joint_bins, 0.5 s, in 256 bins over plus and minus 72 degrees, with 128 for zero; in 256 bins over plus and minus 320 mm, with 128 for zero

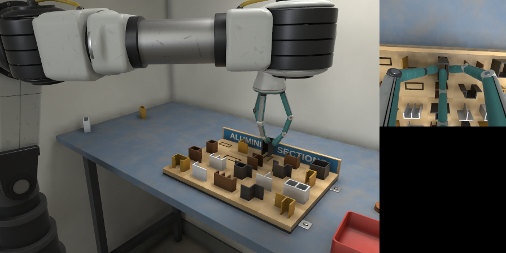R joints 99 60 -95 90 -91 87 -35, 570 -322 872, 2 -3 -100, -42 -91 1, 13, tips 0 -16 199, 14 10 200, 4 -2 195. Torso joints 286. Base. Camera -139 -729 1217, 66 67 -35, 71 -71 -2

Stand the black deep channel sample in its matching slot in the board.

126 128 128 128 127 126 128 0 128 128 128 128 128 128 128 128 128 128 128 128 128
